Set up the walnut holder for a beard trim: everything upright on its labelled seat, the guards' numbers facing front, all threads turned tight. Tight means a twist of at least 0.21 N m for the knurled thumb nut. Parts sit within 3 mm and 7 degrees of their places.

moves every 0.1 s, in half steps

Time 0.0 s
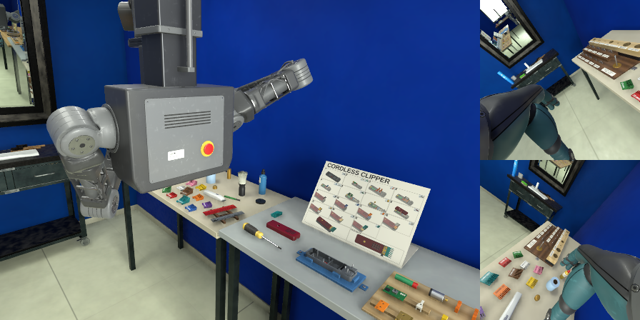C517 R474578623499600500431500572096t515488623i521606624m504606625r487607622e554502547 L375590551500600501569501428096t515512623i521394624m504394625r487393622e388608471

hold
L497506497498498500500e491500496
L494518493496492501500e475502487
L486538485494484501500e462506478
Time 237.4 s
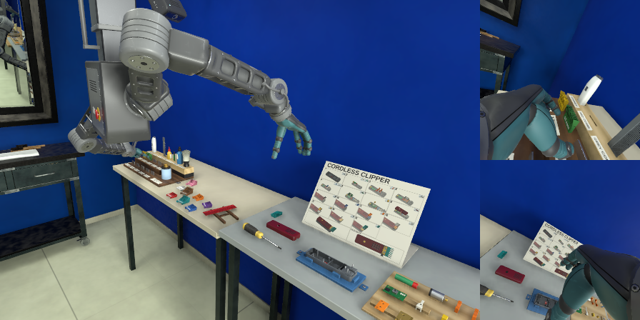C517 R540562479500600501583500556096t515488623i521606624m504606625r487607622e451487414 L342643723558557558571499429037t515489624i515418625m506456574r490460566e309586596

L530504432473498525500
L530504434471498525500
L530504434471498525500
L530504434471498525500e478474511
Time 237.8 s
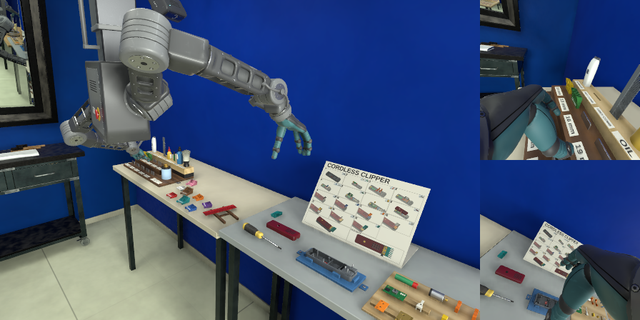C517 R540562479500600501583500556096t515488623i521606624m504606625r487607622e451487414 L348644709545577546572499431037t515489624i515418625m506456574r490460566e301578595

L530506434471498525500e485480516
L529504440473498525500e492488520
L527502447476498522500e498494519
L520504461481498517500
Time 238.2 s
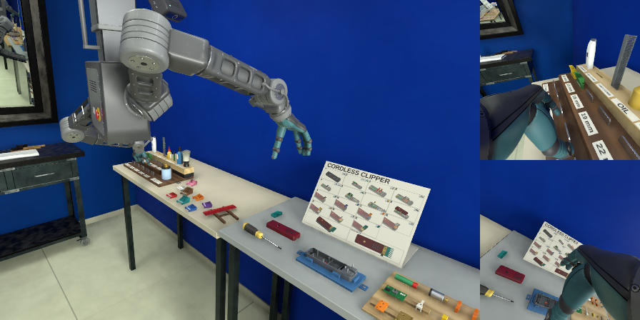C517 R540562479500600501583500556096t515488623i521606624m504606625r487607622e451487414 L353646695530590531574498433037t515489624i515418625m506456574r490460566e299575598

L513502475488500509500
hold
L502500498498500502500
hold
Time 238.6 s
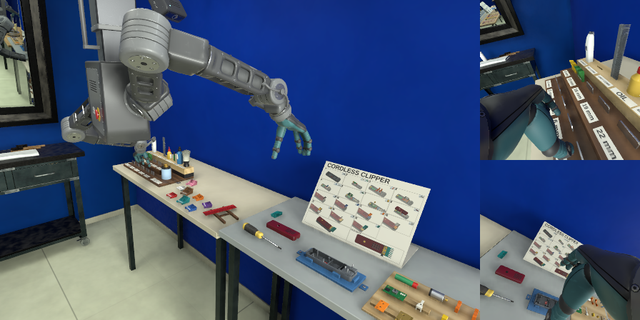C517 R540562479500600501583500556096t515488623i521606624m504606625r487607622e451487414 L354646691525593526574498433037t515489624i515418625m506456574r490460566e299575599

hold
R500498500 L500498500
R500490500e500490500 L500490500e498488502
R500476500e500476500 L500476500e498474502
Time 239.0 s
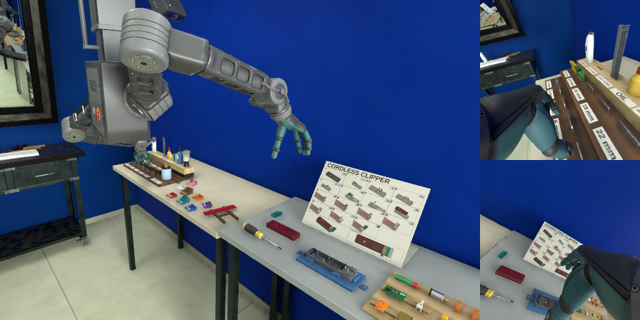C517 R540561479500600501583500556096t515488623i521606624m504606625r487607622e451487414 L354645691525593526575498433037t515489624i515418625m506456574r490460566e299575599

R500462500e500462500 L500462500e500462500
R500450500e498456498 L500452500e500456498
R500444500e498454498 L500444500e498452498
R500450500e498454500 L500448500e498452500
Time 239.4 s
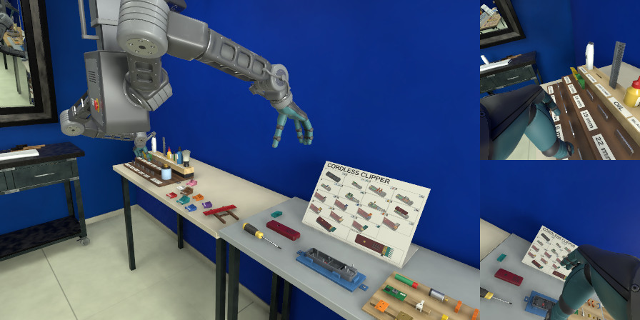C517 R540551479500600501583500556096t515488623i521606624m504606625r487607622e451478414 L354636691525593526575498433037t515489625i515418625m506456574r490460566e299566599

R500456500e500456500 L500456500e500456500
R500456500e500458500 L500458500e500456500
R500458500e500458500 L500458500e500458500
R500458500e500458500 L500458500e500458500
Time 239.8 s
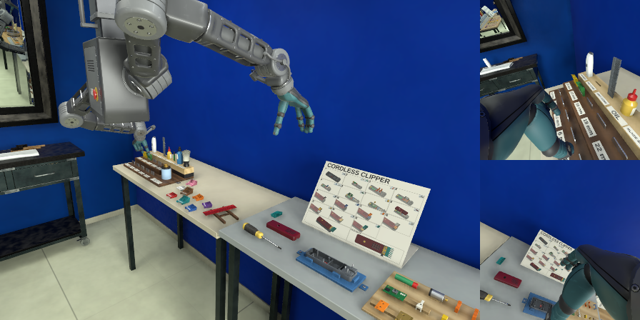C517 R540542479500600501583500556096t515488623i521606624m504606625r487607622e450469414 L354626691525593526575498433037t515489625i515418625m506456574r490460566e299556599

R500460500e500458500 L500460500e500458500
R500458500e500458500 L500458500e500458500
R500462500e502458500 L500462502e502460500
R500470500e504458501 L500470500e504460501
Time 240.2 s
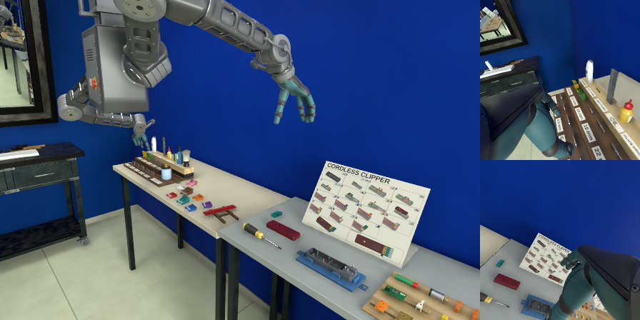C517 R540533479500600501583500556096t515488623i521606624m504606625r487607622e451460414 L354618691525593526575498433037t515489625i515418625m506456574r490460566e299548599

Re504472501 L500486500
R500498500
hold
hold
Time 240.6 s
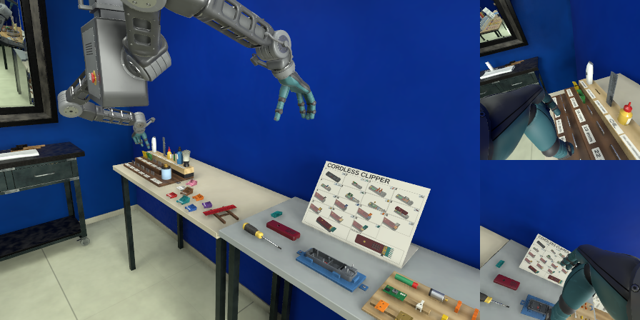C517 R540532479500600501583500556096t515488623i521606624m504606625r487607622e451457414 L354616691525593526575498433037t515489624i515418625m506456574r490460566e299545600

hold
hold
B501496498
B502489494
B504479489
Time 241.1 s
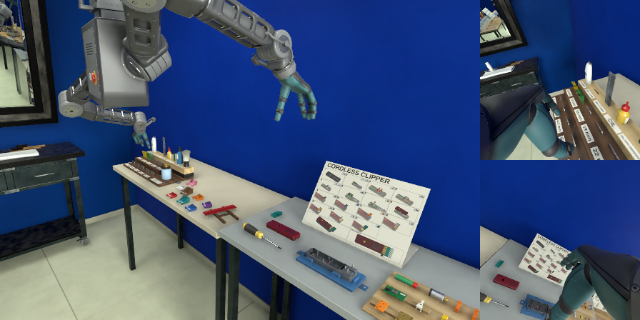C517 R541532477500600501584500555096t515488623i521606624m504606625r487607622e452457412 L357616691525593526574498433037t515489625i515418625m506456574r490460566e301545599

B506468484
B508459479
B510451474
B512445471
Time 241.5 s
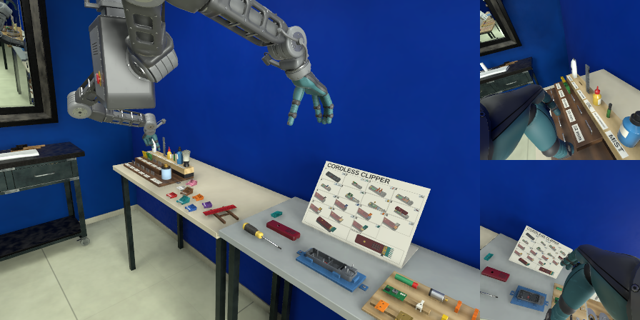C517 R549532457500600501587500550096t515488623i521606624m504606625r487607622e456457397 L377616681527593524570498429037t515489625i515418625m506456574r490460566e317545592

B514439468
B517435466
B520432464
B522432464
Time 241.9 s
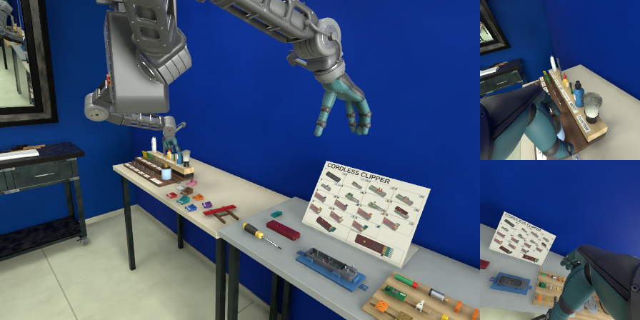C517 R561531423500600501591500541096t515488623i521606624m504606625r487607622e463457373 L412616662529593521563498422037t515489624i515418625m506456574r490460566e343545580

B523433464
B525435465
B525438466
B525443468
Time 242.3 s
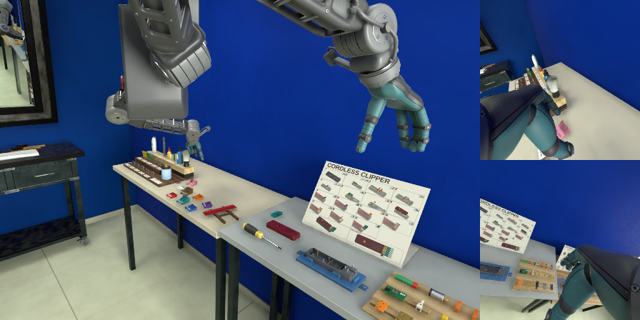C517 R574531388500600501595500532096t515488623i521606624m504606625r487607622e470457348 L450616641531593518555498416037t515489625i515418625m506456574r490460566e372545567

B524450471
B521457475
B518464480
B515473484
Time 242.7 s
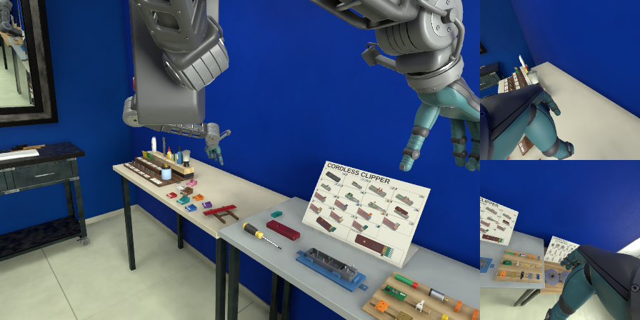C517 R581531363500600501597500525096t515488623i521606624m504606625r487607622e475457331 L476616624532593516548498412037t515489624i515418625m506456574r490460566e394545557

B510482489
B505491494
hold
hold
